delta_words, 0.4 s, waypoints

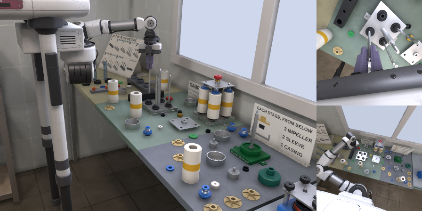R -31 359 1479, 1 100 1, 98 -1 -19, 7. Base. Camera 588, 1 36 93, 100 -4 0

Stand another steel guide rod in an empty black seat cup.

R left 2 down 12 near 11 tipaway 0 close 1 B500500500
